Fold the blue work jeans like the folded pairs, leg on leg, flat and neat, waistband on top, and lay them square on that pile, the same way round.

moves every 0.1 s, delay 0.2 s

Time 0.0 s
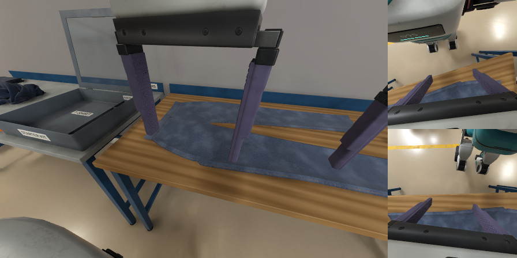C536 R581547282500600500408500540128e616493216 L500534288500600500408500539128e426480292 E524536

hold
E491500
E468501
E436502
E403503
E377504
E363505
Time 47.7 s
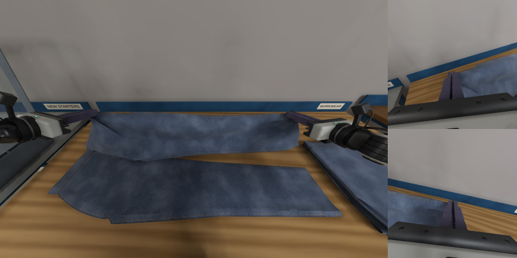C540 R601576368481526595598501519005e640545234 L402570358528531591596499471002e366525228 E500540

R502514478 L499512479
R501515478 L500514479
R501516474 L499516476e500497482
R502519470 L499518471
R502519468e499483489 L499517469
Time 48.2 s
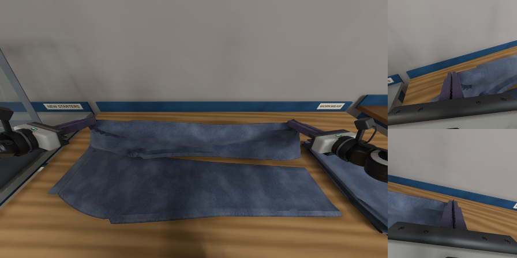C540 R602583358481526595598500519005e641538230 L402576350527530591596500471002e366529221 E500540

R501518467 L499517469
R501516469 L499516471
R501516471 L499515472
R501514475 L500514475
R501513478 L499513479
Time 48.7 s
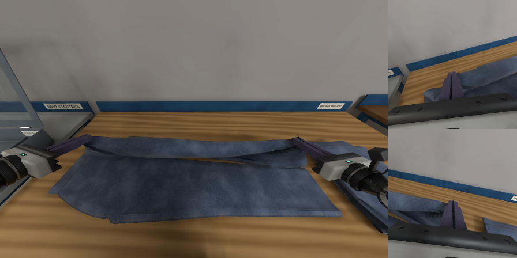C540 R602592342481526595598500519005e640528225 L402585335527530591596500471002e367522213 E500540

R502511481 L499512482
R502510483 L499511484
R501509486 L499510486
R501507488 L499509488
R501506489 L499508490
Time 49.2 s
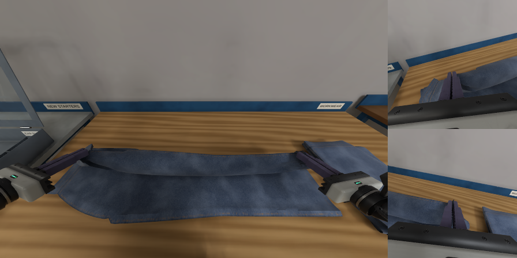C540 R602599330481526595598500519005e640525224 L402592324527530591596500471002e369518211 E500540

R501506490 L499507491
R502506491 L499506492
R501505493 L499505493
R501505493 L499506493
R501504494 L500505494
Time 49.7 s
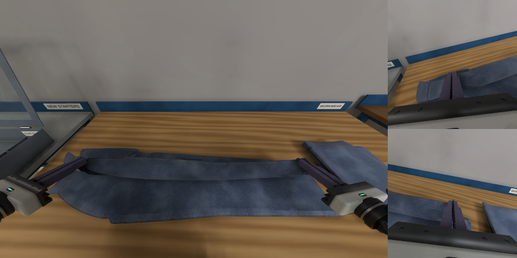C540 R602602325481526595598500519005e639524224 L402596318527531591596500471002e369517211 E500540

R501502496 L500503497
hold
hold
hold
hold
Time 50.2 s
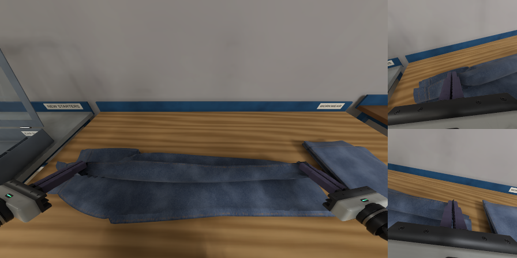C540 R602604322481526595598500519005e639524224 L402598316527531591596500471002e369518212 E500540

hold
hold
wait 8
R501501498 L500500497
R501501496 L500500495
R502501494 L499501493
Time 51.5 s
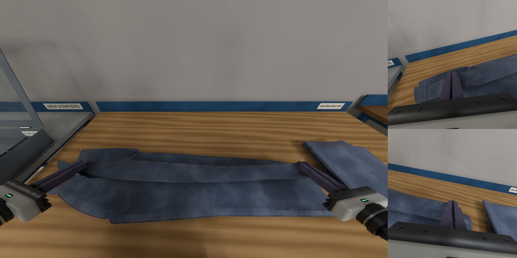C540 R602604322481526595598500519005e639524224 L402598316527531591596500471002e369518212 E500540

R502501493 L499502491
R501501491 L500502488
R501501490 L500502486
R501501490 L500502487
R501501491 L500502489
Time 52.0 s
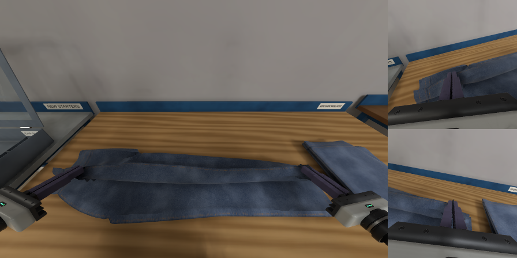C540 R603604319481526595598500519005e639523224 L403599311527531591596500472002e369516211 E500540

R501501493 L500502492
R501501495 L499501495
L499501497
hold
hold
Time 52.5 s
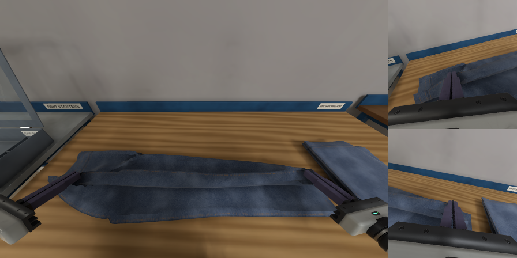C540 R603604315481526595598500519005e639521224 L403600307527531591596500471002e370514211 E500540

hold
hold
hold
hold
hold
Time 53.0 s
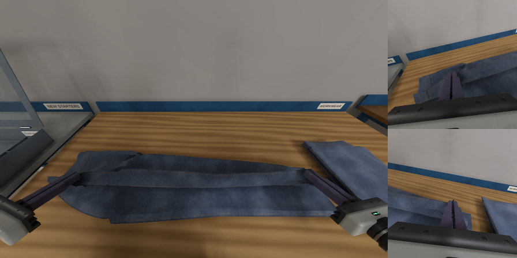C540 R603604315481526595598500519005e639521224 L403600307527531591596500471002e370514211 E500540

hold
hold
R501500499500500500510 L500500499500500500512
R501500499500500500513 L500500498500500500516
R501500498 L500500497
R501500496500501499517 L500499496500500500520
